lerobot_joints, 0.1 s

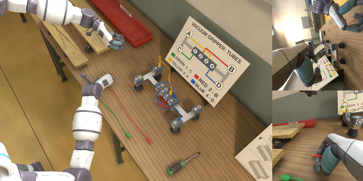R joints 40 7 -49 93 9 -55 75, 670 237 0, 5 64 -76, 100 -10 -1, 4, tips 25 40 133, 27 75 135, 9 54 93. L joints 110 52 -120 82 14 37 0, 846 220 233, 80 -42 -42, 42 90 -11, 9, tips 24 -37 133, 26 -79 135, 9 -55 93. Torso joints 534. Camera 321 -635 1229, 32 46 -83, 82 -57 0
{"right_j1.pos": 40.4, "right_j2.pos": 7.0, "right_j3.pos": -49.4, "right_j4.pos": 93.5, "right_j5.pos": 9.1, "right_j6.pos": -55.0, "right_j7.pos": 74.5, "right_grip.pos": 3, "right_thumb_x.pos": 25.4, "right_thumb_y.pos": 40.5, "right_thumb_z.pos": 133.3, "right_index_x.pos": 26.6, "right_index_y.pos": 74.8, "right_index_z.pos": 135.3, "right_middle_x.pos": 8.6, "right_middle_y.pos": 54.3, "right_middle_z.pos": 93.2, "left_j1.pos": 110.3, "left_j2.pos": 52.1, "left_j3.pos": -119.8, "left_j4.pos": 82.0, "left_j5.pos": 13.8, "left_j6.pos": 37.3, "left_j7.pos": 0.5, "left_grip.pos": 8, "left_thumb_x.pos": 23.5, "left_thumb_y.pos": -37.2, "left_thumb_z.pos": 132.7, "left_index_x.pos": 26.1, "left_index_y.pos": -79.4, "left_index_z.pos": 135.1, "left_middle_x.pos": 8.9, "left_middle_y.pos": -54.6, "left_middle_z.pos": 92.7, "t1.pos": 533.8}

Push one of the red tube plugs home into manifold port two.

{"right_j1.pos": 40.4, "right_j2.pos": 6.9, "right_j3.pos": -49.5, "right_j4.pos": 93.0, "right_j5.pos": 9.1, "right_j6.pos": -54.8, "right_j7.pos": 74.5, "right_grip.pos": 0, "right_thumb_x.pos": 24.3, "right_thumb_y.pos": 42.8, "right_thumb_z.pos": 133.3, "right_index_x.pos": 27.7, "right_index_y.pos": 69.8, "right_index_z.pos": 135.3, "right_middle_x.pos": 8.5, "right_middle_y.pos": 53.5, "right_middle_z.pos": 94.1, "left_j1.pos": 110.4, "left_j2.pos": 52.1, "left_j3.pos": -119.8, "left_j4.pos": 81.9, "left_j5.pos": 13.7, "left_j6.pos": 37.4, "left_j7.pos": 0.6, "left_grip.pos": 8, "left_thumb_x.pos": 23.2, "left_thumb_y.pos": -36.9, "left_thumb_z.pos": 132.7, "left_index_x.pos": 26.0, "left_index_y.pos": -79.4, "left_index_z.pos": 135.0, "left_middle_x.pos": 8.9, "left_middle_y.pos": -54.7, "left_middle_z.pos": 92.3, "t1.pos": 533.4}
